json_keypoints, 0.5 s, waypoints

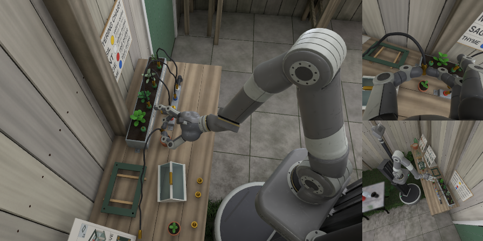R 579 177 206, 71 51 -48, 66 -72 21, 6, tips 0 -12 157, 30 92 177, 0 17 160, -30 92 177. Base. Camera 164 471 1150, 36 -35 -87, -73 -68 -3
{"arm": {"points": [493.6, 115.7, 263.9, 569.9, 186.9, 203.3, 587.5, 167.9, 208.7], "thumb": [0.0, -12.2, 157.2], "index": [30.3, 92.1, 177.0], "middle": [0.0, 17.5, 159.8], "ring": [-30.3, 91.9, 177.1]}, "base": [0.0, 0.0, 0.000]}

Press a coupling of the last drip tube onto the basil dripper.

{"arm": {"points": [519.7, 137.5, 270.5, 618.5, 189.5, 225.4, 627.1, 171.6, 228.2], "thumb": [0.0, 7.8, 142.2], "index": [30.3, 93.9, 176.4], "middle": [0.0, -12.5, 140.8], "ring": [-30.3, 93.9, 176.5]}}
